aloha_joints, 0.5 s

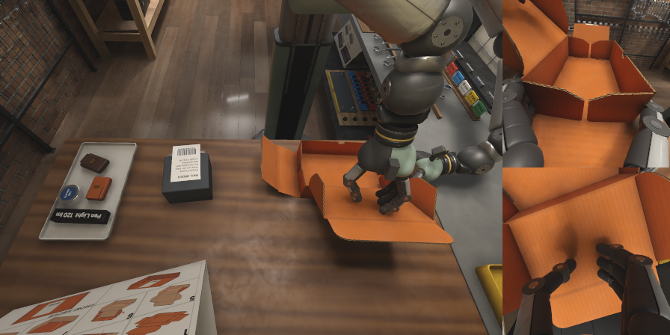R joints 110 8 -118 89 -58 1 99, 627 0 160, 34 6 -94, 28 95 16, 30, tips 0 -24 145, 23 23 146, 0 23 147, -23 24 147. L joints 41 48 -63 77 -50 47 107, 498 125 39, -5 -97 -24, -100 5 0, 126, tips 0 85 138, 23 -86 140, 0 -84 139, -23 -83 141. Torso joints 786. Base. Camera 814 -270 612, -52 4 -86, 6 100 2
[0.707, 0.842, -1.101, 1.341, -0.880, 0.829, 1.866, 1.00, 0.000, 0.085, 0.138, 0.023, -0.086, 0.140, 0.000, -0.084, 0.139, -0.023, -0.083, 0.141, 1.912, 0.146, -2.065, 1.546, -1.012, 0.016, 1.727, 0.23, 0.000, -0.024, 0.145, 0.023, 0.023, 0.146, 0.000, 0.023, 0.147, -0.023, 0.024, 0.147, 0.786, 0.000, 0.000, 0.000]

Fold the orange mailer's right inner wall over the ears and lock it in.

[0.714, 0.839, -1.106, 1.338, -0.888, 0.829, 1.869, 1.00, 0.000, 0.064, 0.147, 0.023, -0.080, 0.143, 0.000, -0.075, 0.143, -0.023, -0.058, 0.150, 2.031, 0.313, -2.010, 2.050, -1.031, -0.226, 1.945, 0.24, 0.000, -0.024, 0.145, 0.023, 0.023, 0.147, 0.000, 0.023, 0.147, -0.023, 0.023, 0.147, 0.785, 0.000, 0.000, 0.000]
